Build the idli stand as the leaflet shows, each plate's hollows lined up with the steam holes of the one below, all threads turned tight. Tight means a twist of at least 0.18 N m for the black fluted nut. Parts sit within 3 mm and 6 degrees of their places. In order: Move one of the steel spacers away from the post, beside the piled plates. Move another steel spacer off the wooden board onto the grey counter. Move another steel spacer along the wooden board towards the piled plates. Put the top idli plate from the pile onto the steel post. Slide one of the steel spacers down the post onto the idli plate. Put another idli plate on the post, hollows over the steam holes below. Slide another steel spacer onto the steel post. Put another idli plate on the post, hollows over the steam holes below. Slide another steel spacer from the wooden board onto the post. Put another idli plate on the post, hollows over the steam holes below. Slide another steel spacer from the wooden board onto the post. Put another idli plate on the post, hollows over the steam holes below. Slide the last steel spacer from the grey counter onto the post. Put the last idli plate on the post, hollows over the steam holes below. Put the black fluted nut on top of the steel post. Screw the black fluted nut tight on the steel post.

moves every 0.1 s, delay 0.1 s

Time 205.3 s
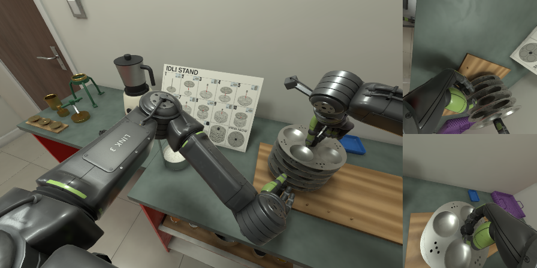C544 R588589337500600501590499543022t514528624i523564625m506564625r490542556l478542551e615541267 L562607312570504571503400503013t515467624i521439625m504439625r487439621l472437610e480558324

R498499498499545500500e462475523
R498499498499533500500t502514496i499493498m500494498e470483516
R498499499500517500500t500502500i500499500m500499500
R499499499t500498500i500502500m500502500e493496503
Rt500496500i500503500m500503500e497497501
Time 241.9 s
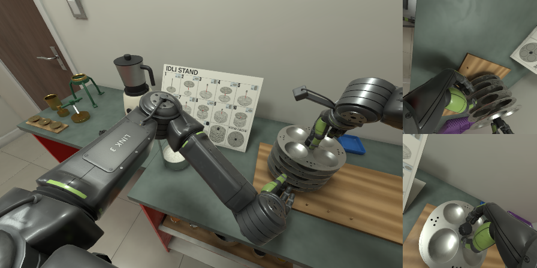C544 R588589336500600500549499587040t515520624i524574625m507575625r490540566l479539560e622529253 L562607312570504571503400503013t515467624i521439625m504439625r487439621l472437610e479558324

hold
hold
hold
hold
R498499500499500499500t500502500i499499500m500499500
R497499501t501509498i499495499m500496499r500501498l500500498
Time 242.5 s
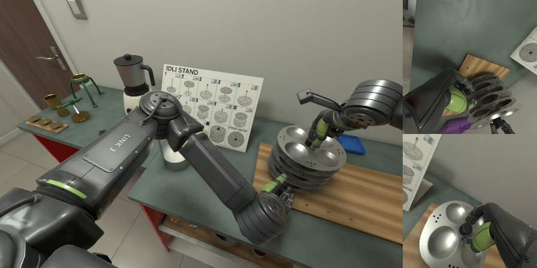C544 R588589336500600501548499588040t515520624i524574625m507575625r490540566l479539560e622529252 L562607312570504571503400503013t515467624i521439625m504439625r487439621l472437610e480558324

Rt500504500i500495500m500496500r500501500l500500499
Rt500503500i500496500m500496500l500500501
Rt500497501i500497501m500496501r500500501l500500501
Ri500496500m500496500
R499499500t500497500i500495500m500496500
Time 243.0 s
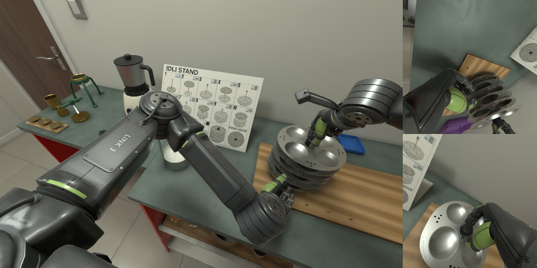C544 R588589337500600500548500588030t515524624i523568625m506569625r490540566l479539560e622529253 L562607312570504571503400503013t515467624i521439625m504439625r487439621l472437610e480558324

Ri500494500m500495500
Rt500499500i500499500m500496500
Rm500495500
Rt500502500i500497499m500499500
Rt501513498i499491498m500495498r500500499l500500499
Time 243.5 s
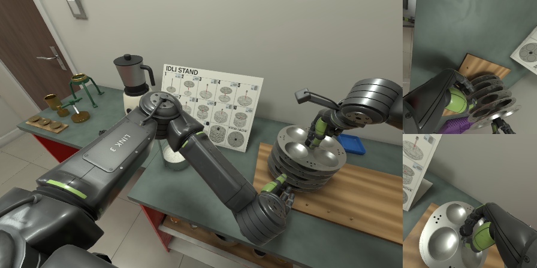C544 R588589337500600500548500588028t515521624i524565626m507563626r490540566l479539560e621529253 L562607312570504571503400503013t515467624i521439625m504439625r487439621l472437610e479558324

Rt502523494i498486496m499490495r500500497l501500497
Rt503528491i497484495m499487494
Ri498484494r500500497l501501497
R499499499500502500500t503528491i498482494m499486494r500500497
R499501499500513500500t503520494i498486495m500490496r500500497l500500498
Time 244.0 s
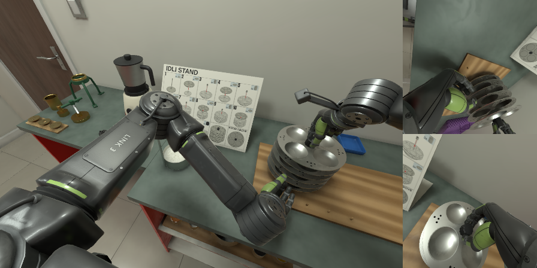C544 R588589337500600500548500588021t514526624i524563626m506561625r490540562l479540556e621529253 L562607312570504571503400503013t515467624i521439625m504439625r487439621l472437610e479558324

R498503499500526500500t503519495i497487496m500492497r500500497l500500498e484494520
R498506499499538500500t504521494i497486496m500492497l500500498
R499507499499546500500t506524493i497485495m500489496r500501497l500501498
R499507498499550500500t510526491i496485494m499487494l500501498e467502535
R499507497499550500500t515527491m499485494e467505533
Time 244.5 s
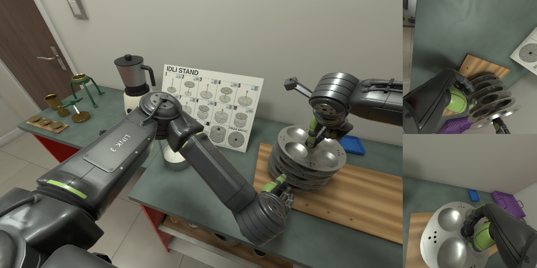C544 R588590338500600501593500536018t503527622i525558625m507563625r490541558l479541552e610527267 L562607312570504571503400503013t515467624i521439625m504439625r487439621l472437610e480558324

R499506496498544500500t520527491i496488495m499484493r499501499l500501499e471508528
R498505498499535500500t522526492i497486495l500501499
R498504499499521500500t524526492
Rt525526491i496485494r500501499
hold
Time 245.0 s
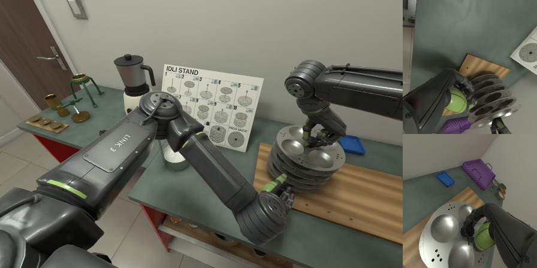C544 R588590337500600500599500486016t503529622i525559625m507561624r490542556l478542551e601529275 L562607312570504571503400503013t515467624i521439625m504439625r487439621l472437610e480558324

Rt526527491r500501499
Rt514521495i497488496m499490496
R499502500t506507499i500495499m500498499
R499500501t492499499i501498499m501508503e496496501
R500499500t493496499i500500499m501510503e496495501
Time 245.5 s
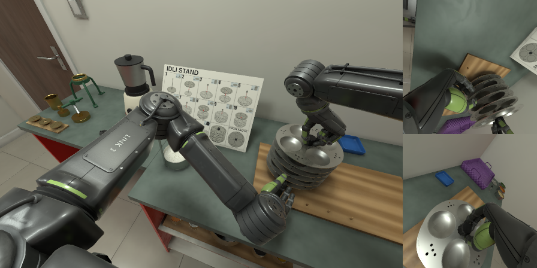C544 R588590337500600499599500486015t509529623i525563626m507555622r490543556l478542551e600530276 L562607313570504571503400503013t515467624i521439625m504439625r487439621l472437610e480558325

R499499499t495495499i500503499m500509501r500499500
Rt503490501i500513500m500513501r500500503l500498504
Rt508494502i499513500r500499504l500499503
Rt509497502i499508500m499507501r500498507l501498505
Rt506500501i499501500l500500503
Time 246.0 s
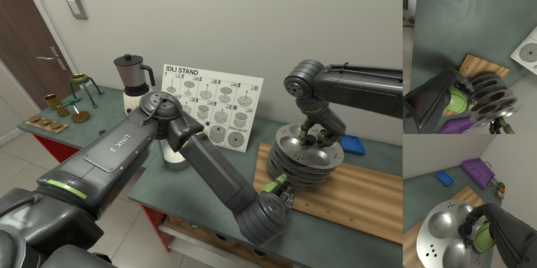C544 R588591337500600499599500485040t511519624i524575625m507573625r490541560l478540555e599528275 L562607312570504571503400503013t515467624i521439625m504439625r487439621l472437610e480558324

R499495499t504499500i499500500m499502500r500500504l500500503 L497497497t500511500i500489500m500489500r500491500l501491500
R499488499t502499500r500500502l500500502 L493494492
R499484499i500501500m500501500r500500502 L489491489r500491500l500491500
R499485499l501500501e495490498 L487489487
R499484499r500500501l501500501e493486498 L487489486
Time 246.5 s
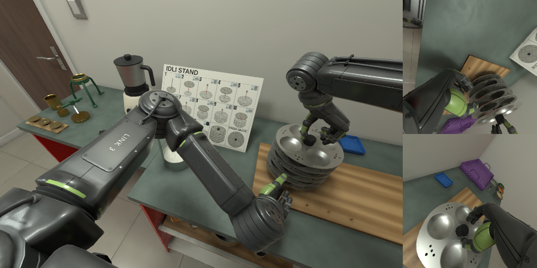C544 R588586336500600499599500485042t514518624i523575625m506575625r490540565l478540558e599526275 L559605309570504571503400503034t515477624i521428625m504428625r487429621l472427610e479557324

R499480499e493485497 L487489486
R501475494l500499501e499485493 L488489487
R505471484e504478484 L488490487
R510468472e511473474 L489490487
R514470462e518476467 L490491487
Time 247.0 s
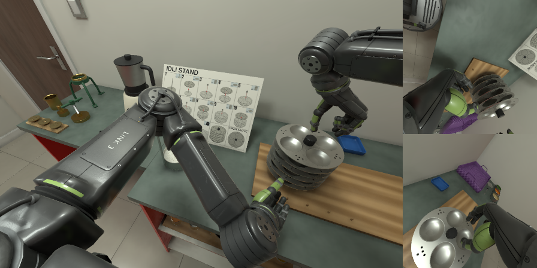C544 R589574332500600499599500485042t514518624i524575625m506575625r490540566l478539559e598517270 L552600302570504571503400503035t515478624i521428625m504428625r487428621l472426610e480555324

R515474459 L493493491
R513477463e515483467 L497496496
R510482472e508483472
R506487480e505489480
R503492488
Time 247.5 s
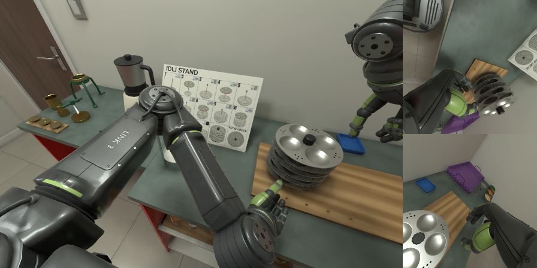C544 R597561314500600500599500485042t514518624i524575625m506575625r490540566l478539559e607504251 L550597299570504571503400503035t515478624i521428625m504428625r487428621l472426610e481554324

R500496494 L498500500
hold
hold
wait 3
R498499500 L499499498
hold
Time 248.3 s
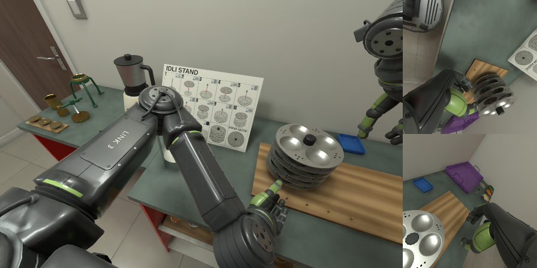C544 R598560312500600499599500485042t514518624i524575625m506575625r490540566l478539559e608504249 L550597299570504571503400503035t515478624i521428625m504428625r487428621l472426610e481554324

hold
hold
hold
hold
hold
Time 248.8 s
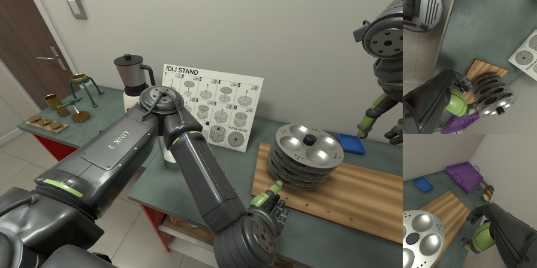C544 R597560312500600499599500485042t514518624i524575625m506575625r490540566l478539559e608504249 L550597299570504571503400503035t515478624i521428625m504428625r487428621l472426610e481554324

hold
hold
hold
hold
hold
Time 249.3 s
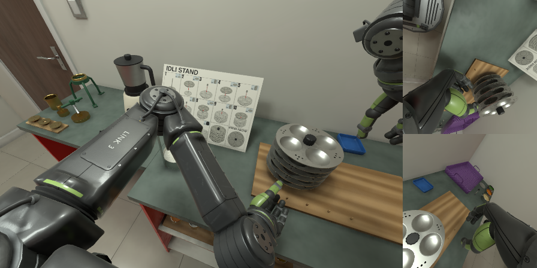C544 R597560312500600499599500485042t514518624i524575625m506575625r490540566l478539559e608504249 L550597299570504571503400503035t515478624i521428625m504428625r487428621l472426610e481554324

done
